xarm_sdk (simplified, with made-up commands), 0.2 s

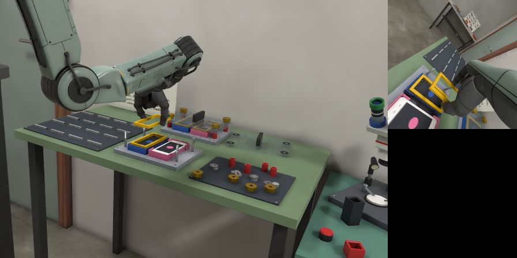R 532 -96 95, 26 -3 -97, 17 99 2, 34, tips 19 20 148, 19 92 150, 8 53 76, -14 51 67. Camera -491 -542 431, 91 27 -31, 31 -95 8
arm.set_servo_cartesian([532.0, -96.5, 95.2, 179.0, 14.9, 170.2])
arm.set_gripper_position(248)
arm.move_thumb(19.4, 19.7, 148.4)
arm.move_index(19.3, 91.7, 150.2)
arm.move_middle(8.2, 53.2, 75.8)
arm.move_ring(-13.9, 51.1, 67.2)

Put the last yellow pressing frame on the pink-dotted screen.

arm.set_servo_cartesian([509.1, -140.3, 93.4, 179.5, 14.5, 170.3])
arm.set_gripper_position(134)
arm.move_thumb(20.5, 30.7, 147.7)
arm.move_index(20.5, 81.1, 148.9)
arm.move_middle(8.2, 52.8, 76.3)
arm.move_ring(-13.8, 50.5, 67.9)
